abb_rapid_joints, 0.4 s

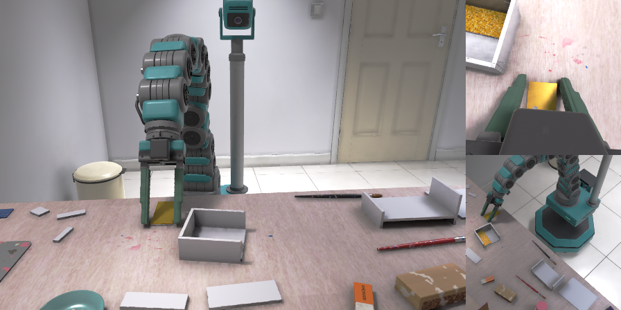R joints 9 6 -2 18 7 19 -5, 692 -52 775, 56 -3 -83, -5 -100 0, 46. Torso joints 198. Camera 1265 33 1098, -94 7 -34, 8 100 -1
MoveAbsJ [8.7,5.6,-2.2,18.0,7.5,19.1,-5.5], vmax, fine, tool0;
g_MoveTo 45.7;
Set_torso [198.3];

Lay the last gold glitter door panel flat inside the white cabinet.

g_MoveTo 36.3;
